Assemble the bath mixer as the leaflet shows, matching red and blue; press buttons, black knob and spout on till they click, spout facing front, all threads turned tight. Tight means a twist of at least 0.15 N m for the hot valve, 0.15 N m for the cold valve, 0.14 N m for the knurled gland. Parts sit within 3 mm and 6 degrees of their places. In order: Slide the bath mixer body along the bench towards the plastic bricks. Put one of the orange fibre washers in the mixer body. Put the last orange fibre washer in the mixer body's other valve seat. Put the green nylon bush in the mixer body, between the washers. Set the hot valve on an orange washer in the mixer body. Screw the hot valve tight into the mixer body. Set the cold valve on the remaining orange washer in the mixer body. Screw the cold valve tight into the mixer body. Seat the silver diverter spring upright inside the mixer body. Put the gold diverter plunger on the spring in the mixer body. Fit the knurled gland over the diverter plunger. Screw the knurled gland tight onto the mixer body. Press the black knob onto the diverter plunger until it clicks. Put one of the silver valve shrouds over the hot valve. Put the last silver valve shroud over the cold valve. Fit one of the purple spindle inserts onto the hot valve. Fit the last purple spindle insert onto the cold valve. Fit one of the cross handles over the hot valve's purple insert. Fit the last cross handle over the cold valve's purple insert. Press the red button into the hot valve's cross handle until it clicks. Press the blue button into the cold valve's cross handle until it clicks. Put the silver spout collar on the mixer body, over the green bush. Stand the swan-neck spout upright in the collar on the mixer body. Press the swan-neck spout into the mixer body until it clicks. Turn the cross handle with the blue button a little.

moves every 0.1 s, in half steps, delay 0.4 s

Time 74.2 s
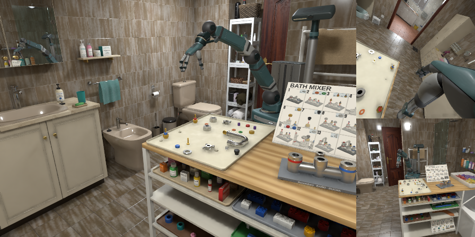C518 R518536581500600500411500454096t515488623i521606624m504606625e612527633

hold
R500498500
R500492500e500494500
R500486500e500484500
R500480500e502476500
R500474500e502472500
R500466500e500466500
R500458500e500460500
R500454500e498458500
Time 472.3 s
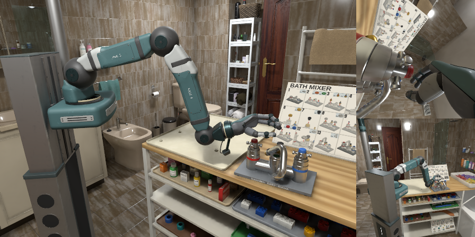C518 R579572438574504432560449562023t517528624i524568626m505565625e490499459

R476492518486500519500
R490490503481504528500
R497490494481504534500
R499490492481504534500
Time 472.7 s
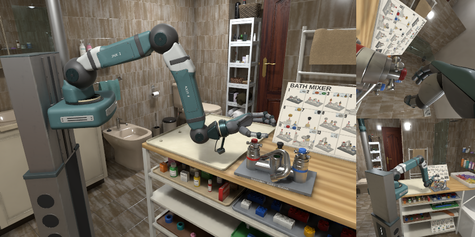C518 R574572441574505433560450563043t515518624i524577625m506575625e489497461

R499490492479502534500
R499490490479500534500
R499490490481500534500
R499490492481498534500
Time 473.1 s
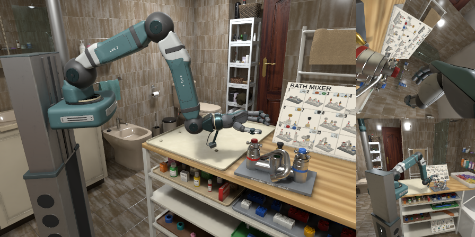C518 R571571443572510431568469567042t515518624i524576625m506576625e485487463

R499488492481496534500
R499488492481496534500
R499488492481494534500
R501490492483492534500
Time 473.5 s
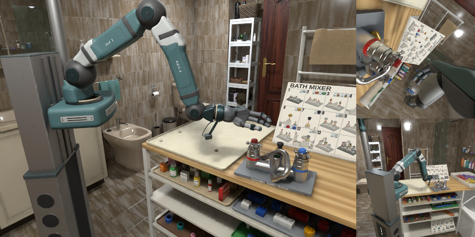C518 R570569441569516429572497569042t515518624i524576625m506576625e479477463

R501490490483492534500
R499490490483490534500
R499488492483488534500
R499488492485488535500
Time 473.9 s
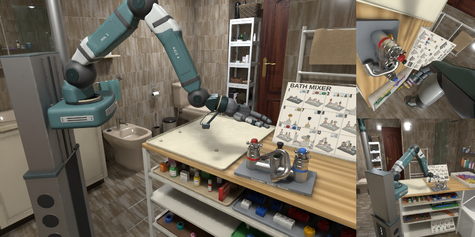C518 R570567440566522429567524570042t515518624i524576625m506576625e473469464

R499490490485488535500
R499490490487486535500
R499490490487484535500
R499488490489484533500
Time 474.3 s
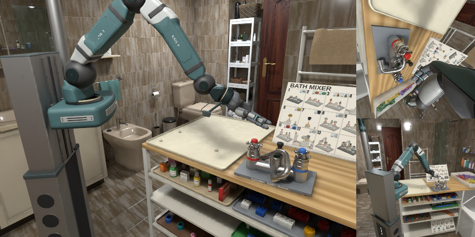C518 R570566438565529430553548570042t515518624i524576625m506576625e468464464

R499488490489484533500
R499490490491482533500
R499490488491480533500
R499490488493480533500
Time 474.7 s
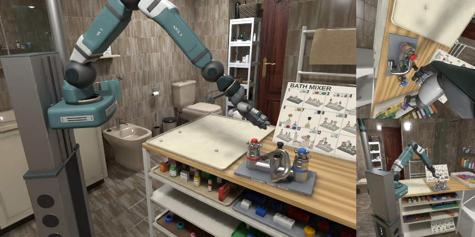C518 R569564436564538433531566568042t515518624i524576625m506576625e466462464

R499488488495480534500
R499488488495480534500
R499488488497478534500
R501490488497478532500
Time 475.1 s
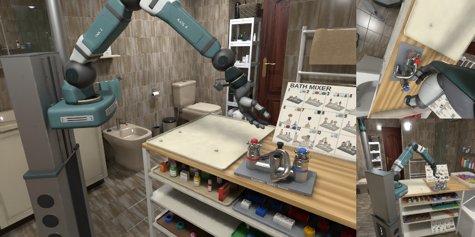C518 R569562434562548438505576565042t515518624i524576625m506576625e467462463

R501490488499478532500
R501490486501478532500
R501490486503476530500
R501494488503478528500
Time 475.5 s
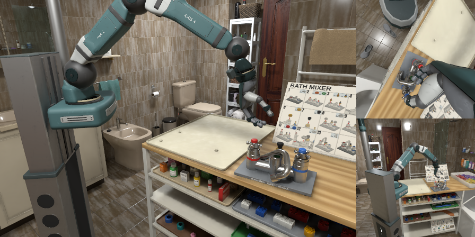C518 R569560432558561446477576561042t515518624i524576625m506576625e470466461

R499504492504484520500
R501516494503492512500
R500514498
hold
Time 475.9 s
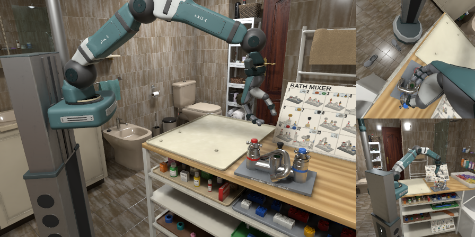C518 R569558430551574456450567555042t515518624i524576625m506576625e476474459

R500500500500500500500
R500498500
hold
hold
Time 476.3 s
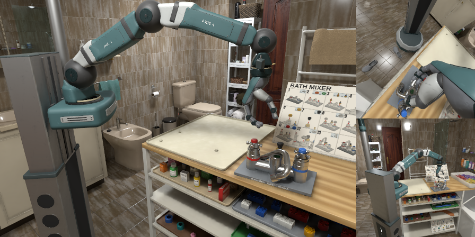C518 R569560429546580461439560552042t515518624i524576625m506576625e480480457

R502504502500508498500t500503500i500499500m500499500
R507506507498518496500t501516497i499492499m500492498
R511510509499528492500t500504500i500498500m500498500
R513512511499534490500t501517497i499491499m500491498
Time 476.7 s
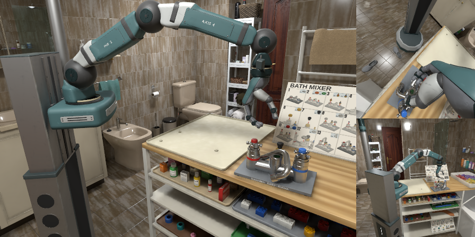C518 R569560429546580461439560552042t515518624i524576625m506576625e480480457

R513514511501536490500t499495502i500501501m500502501
R515514510501536490500t500507499i500495499m500496499
R515514510501536490500t499491502i501503501m500503502
R515512512503536490500m500502501
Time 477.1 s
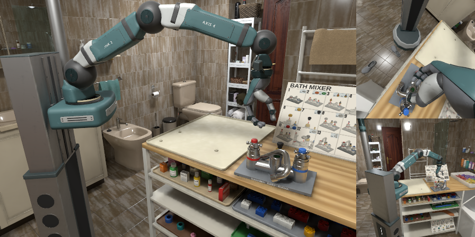C518 R570561430543578455447562558028t516527623i523571625m506571624e481481458

R515510512503536490500
R515512510503536488500i500501500
R515512510503536488500
R513512509505536488500
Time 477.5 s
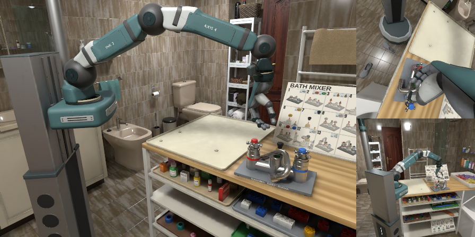C518 R572564432536576445469565569024t516530623i523568625m506569624e482482459

R515512510505536488500
R515512510507536489500
R515510510507536489500
R513512509507534489500
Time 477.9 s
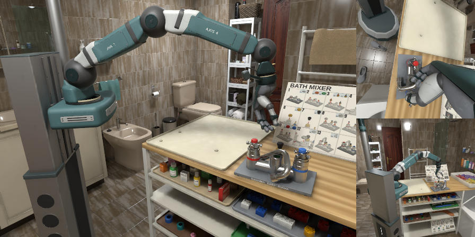C518 R575567433526575439493565576033t515523625i524571626m506572625e483484460

R513512509507534491500
R515512508509534491500
R515510508509536489500
R515510508509536487500
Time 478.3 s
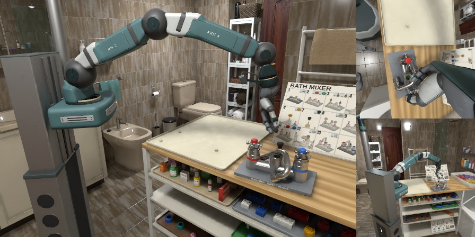C518 R578569435515576437519561577033t515523625i524571626m506572625e484486461

R513510507509534489500
R513510507511534489500
R515512508511534489500
R513512507511534489500
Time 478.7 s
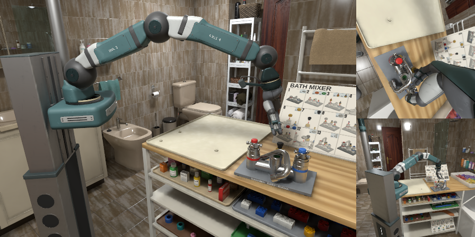C518 R581572437505579439542554573033t515523625i524571626m506572625e485488461

R513510507511534487500
R513510507513534487500
R513510507513534489500
R512510505513532489500
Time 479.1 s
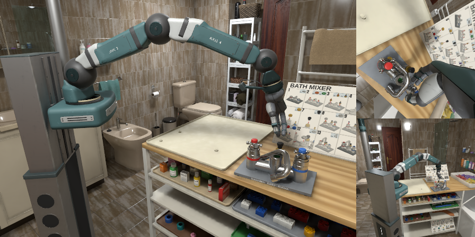C518 R583574438496583445563544563033t515523625i524571626m506572625e486490461

R512510505513532487500
R512510505515532487500
R512510505515532489500
R512514505515528489500
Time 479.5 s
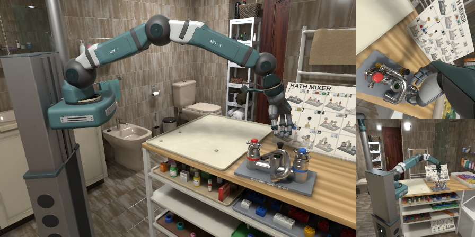C518 R586577440491589455581533549033t515523625i524571626m506572625e487491461

R508518505511520491500
R504522502507512495500
R502516500
hold
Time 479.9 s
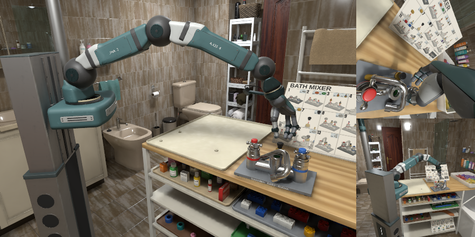C518 R588579441489594466592522531034t515523625i524571626m506572625e487491461

hold
hold
hold
hold
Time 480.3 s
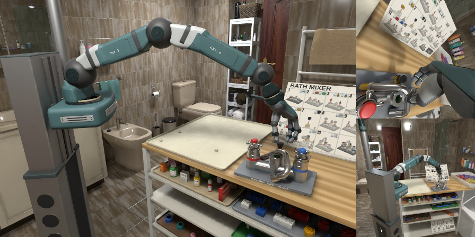C518 R589583442490596473596517522034t515523625i524571626m506572625e487493460

hold
R500518500498496504500m500499500
R502534498497492508500
R502542496497494508500
R501538494
R497530492500500502500
R495524491
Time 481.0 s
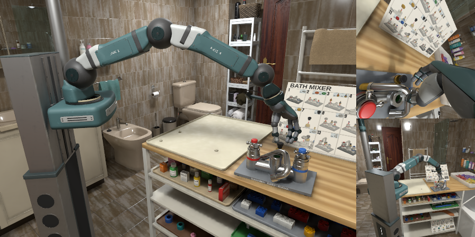C518 R589584442489595472596517523033t515523625i524571626m506572625e488494460

R497516494
hold
R500500500
hold
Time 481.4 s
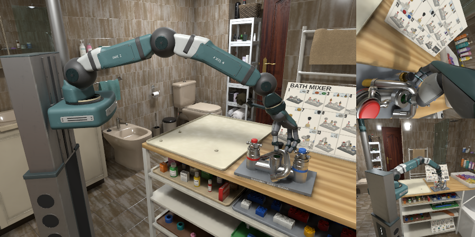C518 R589592441486595471594522526033t515523625i524571626m506571625e490501460

Rt500506500i500494500m500495500
hold
Ri500494500m500495500
Rt500505500i500494500m500495500
Rt500504500i500494500m500495500
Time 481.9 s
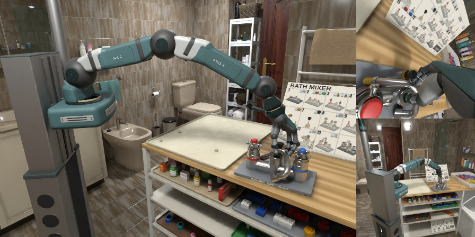C518 R589594440486595470594522526033t515523625i524571626m506571625e490502459

Rt500504500i500499500m500499500
Rt500501499i500498499m500499499
Rt502516495i498490497m500492497
Rt504531487i497482494m499484493
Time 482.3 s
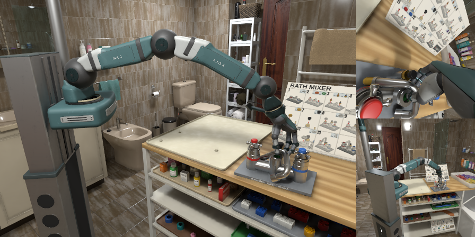C518 R589594440486595470594522526021t515529625i524564626m506565626e490502459

Rt505540479i496477491m499479490
Rm499481490
Rt505540479i496478490m499480490
hold
hold
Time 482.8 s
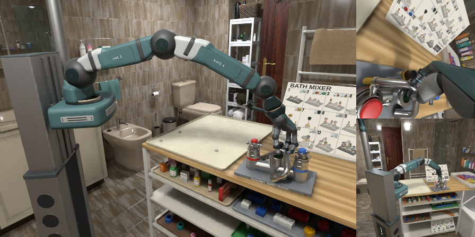C518 R589594440486595470594522526014t515532624i524561626m506562625e490502459

hold
hold
hold
R500496498
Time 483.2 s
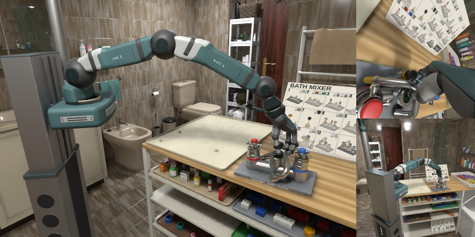C518 R589594440486595470594522526013t514533624i522561626m505562625e490502459

hold
hold
hold
hold
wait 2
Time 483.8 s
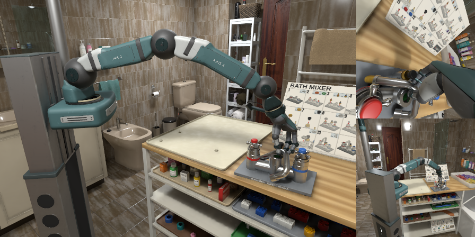C518 R589594440486595470594522526013t514533624i522561625m505561625e490502459

R498490498500502498500
R496480498502504496500
R494474495502506496500
R494474495502506496500
R496474496502506496500
R496474496
R496472496502504496500
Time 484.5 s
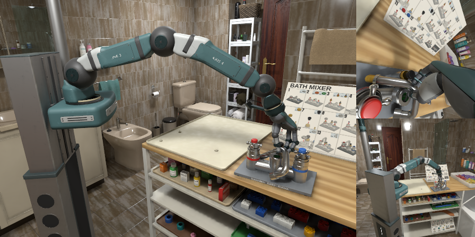C518 R589591440487595471595520524013t515533624i522561625m505561625e490499459

R494470495502506496500
R496466496501506492500
R496464496501504492500
R498460496501504490500
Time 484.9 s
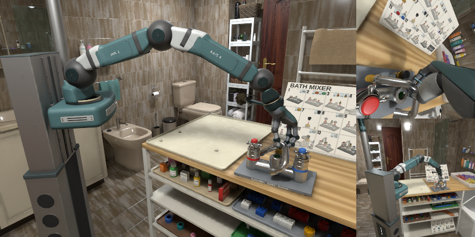C518 R588586440489596473596517521013t515533624i522561625m505561625e488494459

R500460498501504490500t504539479m500482490
R500462498499504490500
R500466498499502490500
R500476498
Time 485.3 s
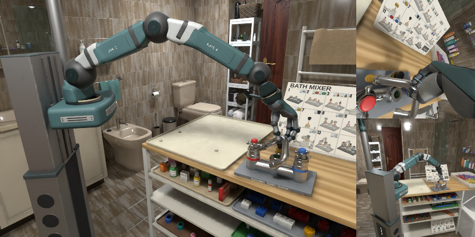C518 R587580439493596474598512517013t515533624i522561625m505561625e485488459

hold
hold
hold
hold
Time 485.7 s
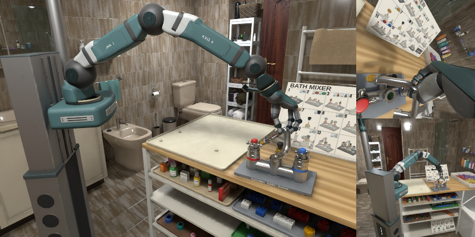C518 R588572439500597474599504515013t514533624i521561625m503561624e482482460

hold
Rt503539479m503482491
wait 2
R496484498497498494500
R494470497493494489500
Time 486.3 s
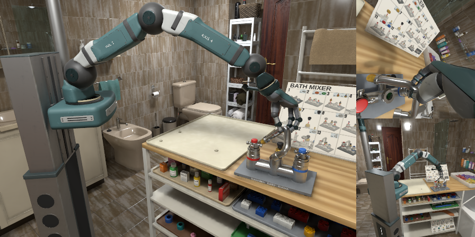C518 R588572439500597474599504515013t514533624i521561625m503561624e482481460

R492460497489490487500i498480492
R492460497487490487500
R494460497487490487500
R494460497487490487500t508540479i495484493m494479490
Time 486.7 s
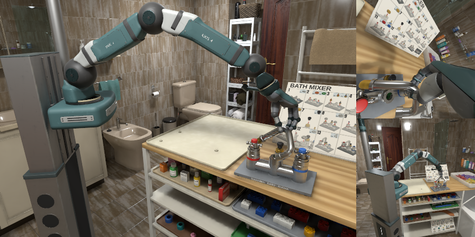C518 R588571439501596474599503515013t512532624i522559625m510562625e481480460

R494458497487490487500
R492462497487492487500t512540479m495478488
R492470497487492487500i497481492m500479489
R492480497485492486500
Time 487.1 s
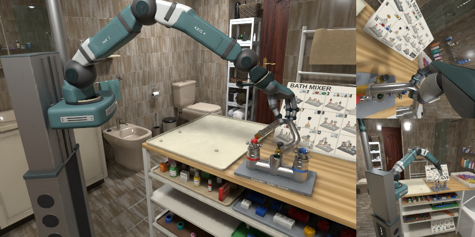C518 R587563438513593466597495522012t510532624i526557625m511563625e476473461

R492490497485490486500
R492496497485492486500
R492500497485492488500t508540479m494479489
R492502497483492488500
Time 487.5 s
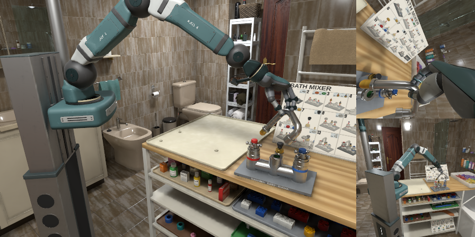C518 R586556437524588459595487529013t513532624i522560625m510562625e472467462

R490504497483492488500
R490504497483492488500
R492504497483494488500
R492506497483494488500
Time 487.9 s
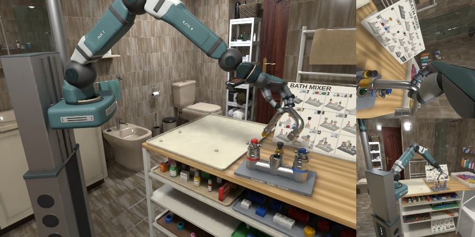C518 R585554437535581452591482537013t513532624i522560625m510562625e470465462

R490508497483494488500
R492508497483494488500
R492514497485496488500t507541478m495479488
R494520497485496488500
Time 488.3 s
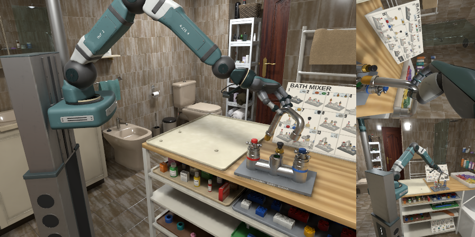C518 R584555436545571445587479544013t515532624i522560625m510561625e469465462

R496526498487496489500
R498524500489498491500t504541478i499478490m498483491
R498516500
Rt500540478m500485492
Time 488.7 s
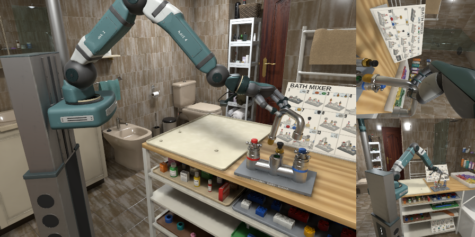C518 R583557436552560440583477550013t516532624i522560625m509561625e470466462

Ri495480492m501487494
hold
Rt500540479i494482493m499484492
Rt499539479i494479491
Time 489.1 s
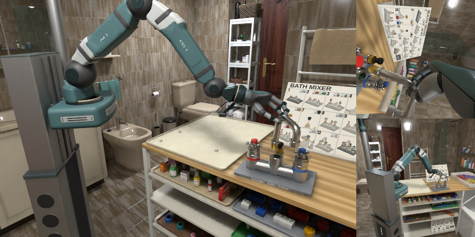C518 R582561435557553437581476554012t520532624i526561626m504558624e474470461

hold
hold
Rt498538480i496477490
hold
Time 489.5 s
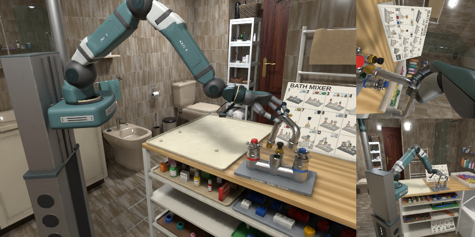C518 R582561435557553437581476554012t520533624i526562626m505560625e474470461

hold
R500500500496498498500
R498500500492498495500
R498500500490498495500t497538480i498476489
